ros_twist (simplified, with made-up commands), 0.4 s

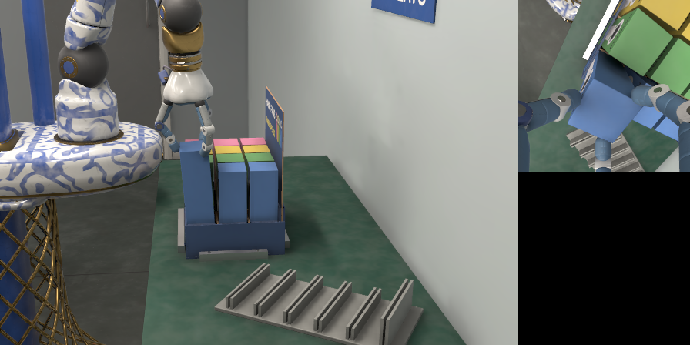R 281 -317 229, 6 8 -99, 100 -6 6, 58, tips 0 -33 146, 34 19 146, -34 19 146. Base. Camera 195 -1552 569, 16 94 -31, 99 -17 0

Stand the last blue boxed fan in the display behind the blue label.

twist: {linear: {x: 0.021, y: 0.012, z: -0.099}, angular: {x: -0.04, y: 0.10, z: 0.00}}
gripper: {position: 0.043}
thumb: {thumb_x: 0.000, thumb_y: 0.000, thumb_z: 0.000}
index: {index_x: 0.000, index_y: 0.000, index_z: 0.000}
middle: {middle_x: 0.000, middle_y: 0.000, middle_z: 0.000}
cmd_vel: {linear: {x: 0.000, y: 0.000}, angular: {z: 0.000}}
